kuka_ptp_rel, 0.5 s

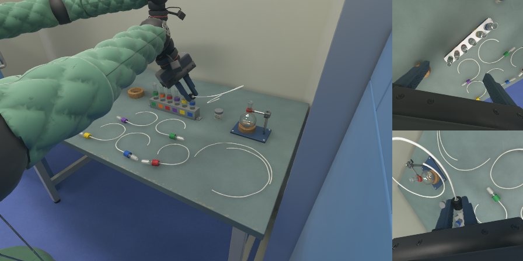R joints 91 6 -89 81 -116 81 -40, 882 229 180, 47 5 -88, -78 -46 -43, 19. L joints 97 64 -87 96 94 -98 33, 788 479 245, 0 0 -100, 0 -100 0, 110. Torso joints 603. Camera 840 -435 495, 7 82 -56, 100 -9 -1

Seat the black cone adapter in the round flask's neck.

R: PTP_REL {A1 4.09, A2 -3.85, A3 -6.18, A4 -6.69, A5 -6.80, A6 -3.23, A7 -14.06}
R: GRIP(0.2)
